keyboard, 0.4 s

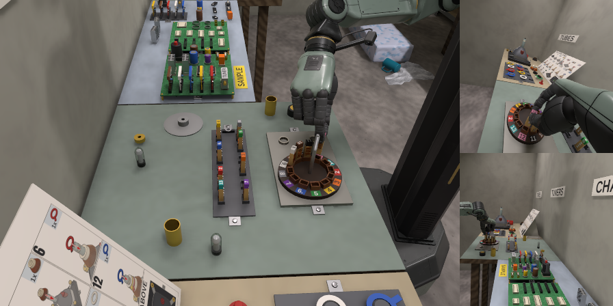R 198 478 616, 11 95 -30, -47 -21 -86, 0, tips 26 57 145, 27 80 150, 7 43 87, -13 42 77. Camera 572, 1 66 75, 100 -1 0

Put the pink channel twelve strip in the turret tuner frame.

> f6 i2 e3 l1
